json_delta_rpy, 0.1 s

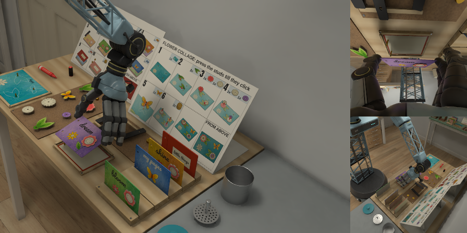R 753 -32 919, -47 3 -88, -14 -99 4, 142, tips 0 -84 176, 30 95 176, 0 81 179, -30 95 176. Base. Camera 110 -757 1666, 67 45 -59, 61 -79 10

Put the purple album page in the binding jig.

{"arm": {"position": {"x": 1.4, "y": 2.2, "z": -2.7}, "rotation": {"roll": 0.2, "pitch": 1.9, "yaw": 0.0}, "grip": 0.84}}
